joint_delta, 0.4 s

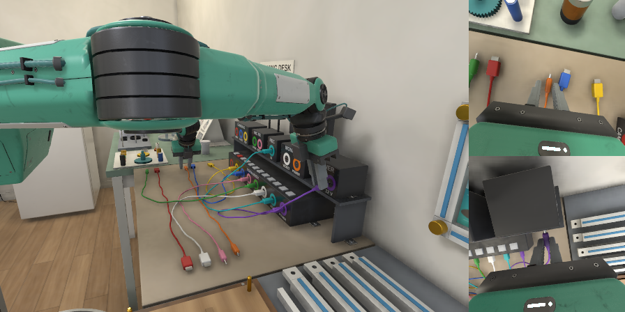R joints 97 42 -102 77 -94 70 -143, 760 -316 153, 30 0 -96, 0 -100 0, 12. L joints 88 42 -110 104 -108 93 -25, 554 290 23, -1 42 -91, 100 0 0, 24. Torso joints 621. Camera 360 -805 400, 34 89 -29, 94 -35 1

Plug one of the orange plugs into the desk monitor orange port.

R494483504466504496483488 L490494497488495491497500
